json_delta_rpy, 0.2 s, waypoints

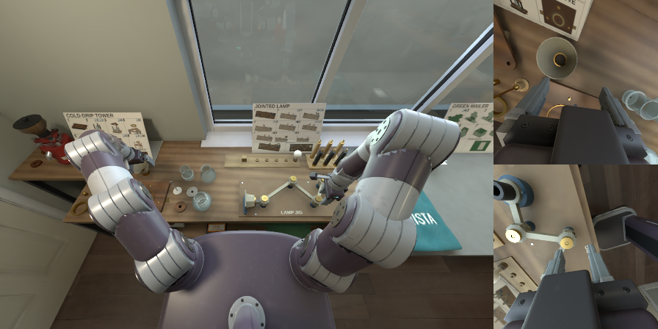R 319 -339 152, 0 0 -100, -99 15 0, 44. L 505 538 134, 26 7 -96, 20 -98 -1, 94. Base. Head 0 54. Camera 15 1 823, 58 0 -81, 0 -100 0

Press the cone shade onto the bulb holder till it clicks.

{"right": {"position": {"x": 0.0, "y": -0.1, "z": -0.1}, "rotation": {"roll": 0.0, "pitch": 0.1, "yaw": 0.0}}, "left": {"position": {"x": 10.1, "y": 38.9, "z": -15.5}, "rotation": {"roll": 0.3, "pitch": -1.5, "yaw": 12.5}}, "base": {"forward": 0.0, "left": 0.1, "turn_left": 0.0}}
